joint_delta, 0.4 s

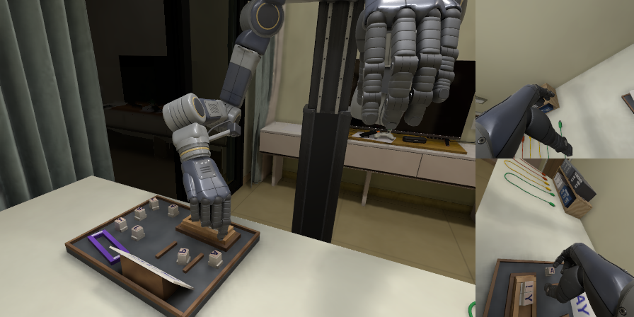R joints 57 22 -59 88 45 -72 -45, 486 -190 83, 0 0 -100, 69 73 0, 22, tips 15 21 124, 15 73 125, 7 44 74, -10 40 66, -22 39 59. L joints -28 56 8 83 -20 -103 10, 583 35 354, 0 0 -100, -100 0 0, 96, tips 15 12 123, 21 -106 124, 4 -106 125, -13 -107 122, -28 -104 102. Torso joints 685. Base. Camera 910 -11 395, -90 -28 -34, -31 95 2

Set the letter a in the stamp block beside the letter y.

R422597511381636479347499t500500500i500500500m500500500r500500500l501500499 B500500500
